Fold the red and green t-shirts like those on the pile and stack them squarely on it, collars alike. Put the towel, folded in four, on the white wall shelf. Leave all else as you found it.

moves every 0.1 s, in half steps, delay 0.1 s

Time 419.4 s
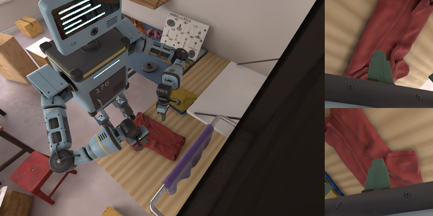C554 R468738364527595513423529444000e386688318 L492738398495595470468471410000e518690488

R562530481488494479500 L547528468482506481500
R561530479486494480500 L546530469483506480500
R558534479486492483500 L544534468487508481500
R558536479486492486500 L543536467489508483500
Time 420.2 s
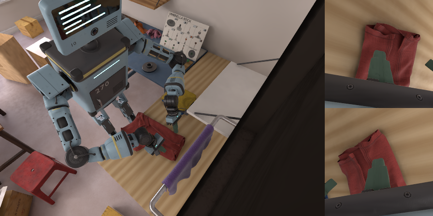C554 R495753355550586499439535429000e396695326 L511753384515586452450465421000e515696486

R528528486492494491500 L521528482496506490500
R510510496 L506510494499502496500
hold
hold
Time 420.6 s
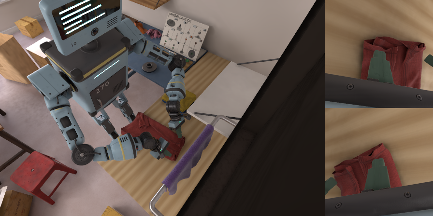C554 R501759352556583496444534424000e399698329 L516759380519583448443466425000e514698484

L500500500
R500504500 L500504500
R500510500 L500510500
R500512500 L500512500
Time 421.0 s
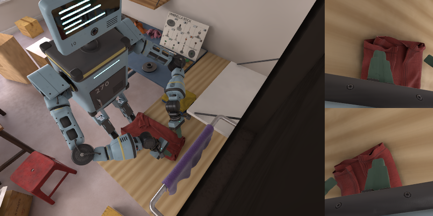C554 R501760353556583496444534425000e399698329 L516759380520583448444466425000e514698484

R500512500 L500510500
R500512500 L500510500
R500512500 L500512500
R499510499 L500510500
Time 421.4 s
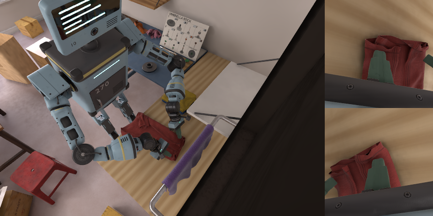C554 R501762353556583496444534425000e399699330 L516762380519583448444466425000e513699484

R499510499 L500510500
R500512500 L500512500
R500512500 L500512500
R500500500 L500500500
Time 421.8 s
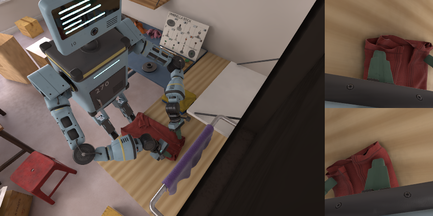C554 R501764353556583496444534425000e399700331 L516764380520583448444466425000e512700484

hold
hold
hold
hold
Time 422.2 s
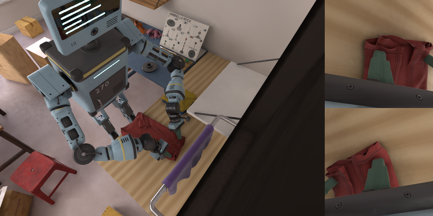C554 R501764353556583496444534425000e399700331 L516764380520583448444466425000e512700484

hold
hold
hold
R500502500 L500502500
R501504499 L501504499
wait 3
R504504493 L504502493
R507504485 L510502485
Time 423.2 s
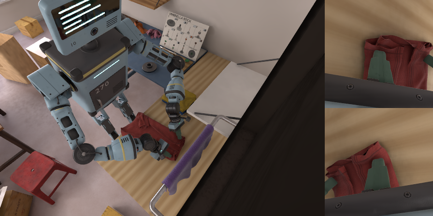C554 R501765353556583496444534425000e399700331 L516764380520583447444466425000e512700483

R510502479 L513500479
R509500477 L513498479
R509500477 L513496479
R509500477 L513494479
